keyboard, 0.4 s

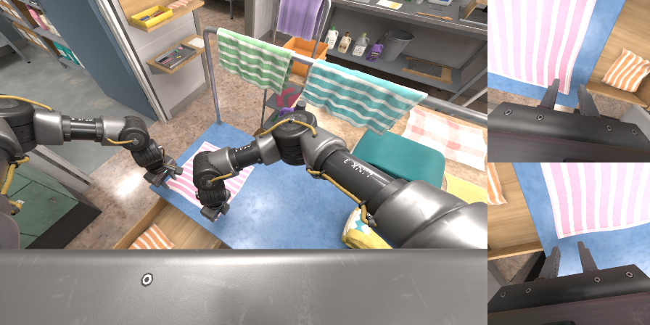R -95 696 214, -3 100 3, 52 -1 85, 34. L -303 683 332, 0 100 0, -48 0 -88, 36. Base. Head 0 58. Camera 1625, 0 85 53, 100 0 0

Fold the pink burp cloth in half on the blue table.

R> a18 f20 w1 i1 e1 j1 L> a26 f25 w12 e2
